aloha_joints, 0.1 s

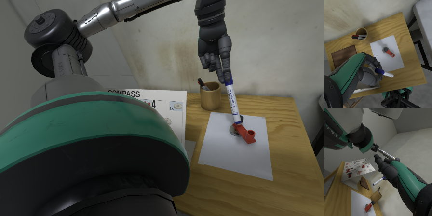R joints 59 38 -45 113 136 -63 -74, 361 47 237, -20 75 -63, -42 51 75, 0, tips 64 96 79, 23 80 105, 4 84 111, -14 79 106, -32 69 91. L joints 36 113 -8 114 -62 89 -100, 392 362 262, -20 -58 -79, -45 -66 60, 9, tips 15 -35 124, 24 -62 125, 6 -57 125, -10 -42 56, -22 -41 51. Torso joints 173. Base. Head 67 32. Camera 130 83 462, 20 78 -59, 90 -39 -20
[0.627, 1.970, -0.139, 1.982, -1.088, 1.559, -1.744, 0.09, 0.015, -0.035, 0.124, 0.024, -0.062, 0.125, 0.006, -0.057, 0.125, -0.010, -0.042, 0.056, -0.022, -0.041, 0.051, 1.032, 0.659, -0.786, 1.967, 2.377, -1.108, -1.283, 0.00, 0.064, 0.096, 0.079, 0.023, 0.080, 0.105, 0.004, 0.084, 0.111, -0.014, 0.079, 0.106, -0.032, 0.069, 0.091, 0.173, 0.000, 0.000, 0.000, 1.175, 0.560]

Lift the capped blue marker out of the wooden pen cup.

[0.256, 1.975, 0.138, 1.908, -0.897, 1.574, -1.761, 0.00, 0.016, -0.048, 0.119, 0.023, -0.053, 0.122, 0.005, -0.052, 0.122, -0.010, -0.042, 0.056, -0.021, -0.040, 0.051, 1.046, 0.489, -0.850, 1.854, 2.378, -1.236, -1.441, 0.00, 0.064, 0.096, 0.079, 0.023, 0.081, 0.106, 0.004, 0.084, 0.111, -0.014, 0.079, 0.106, -0.031, 0.070, 0.091, 0.174, 0.000, 0.000, 0.000, 1.174, 0.560]
